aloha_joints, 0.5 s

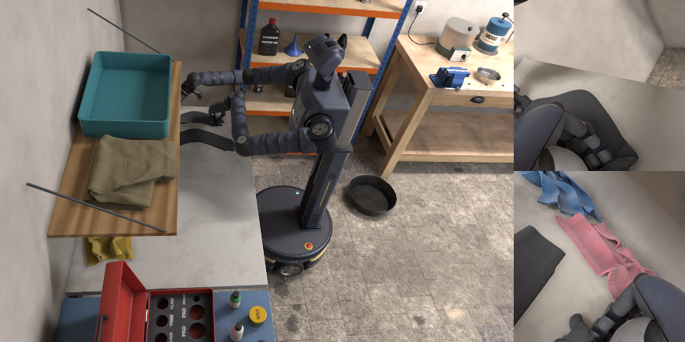R joints 51 35 -43 78 58 -55 -5, 687 -207 841, 15 9 -99, 86 48 17, 0, tips 13 37 125, 17 50 125, 4 49 125, -13 47 122, -27 49 110. L joints 65 -11 -87 82 32 -76 64, 455 -233 815, 0 0 -100, -86 51 0, 2, tips 15 -38 123, 21 -55 124, 4 -55 124, -13 -51 122, -28 -54 109. Torso joints 630. Base. Camera 598 1382 2204, -17 -66 -73, -99 10 13
[1.134, -0.190, -1.515, 1.428, 0.556, -1.326, 1.110, 0.02, 0.015, -0.038, 0.123, 0.021, -0.055, 0.124, 0.004, -0.055, 0.124, -0.013, -0.051, 0.122, -0.028, -0.054, 0.109, 0.885, 0.618, -0.756, 1.355, 1.015, -0.952, -0.081, 0.00, 0.013, 0.037, 0.125, 0.017, 0.050, 0.125, 0.004, 0.049, 0.125, -0.013, 0.047, 0.122, -0.027, 0.049, 0.110, 0.630, 0.000, 0.000, 0.000]

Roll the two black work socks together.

[1.167, -0.167, -1.499, 1.511, 0.586, -1.391, 1.130, 0.00, 0.018, -0.057, 0.116, 0.020, -0.044, 0.120, 0.004, -0.051, 0.122, -0.013, -0.052, 0.122, -0.028, -0.053, 0.109, 0.885, 0.619, -0.750, 1.369, 1.006, -0.940, -0.074, 0.00, 0.018, 0.063, 0.114, 0.020, 0.035, 0.119, 0.005, 0.043, 0.121, -0.013, 0.047, 0.122, -0.027, 0.049, 0.110, 0.630, 0.000, 0.000, 0.000]
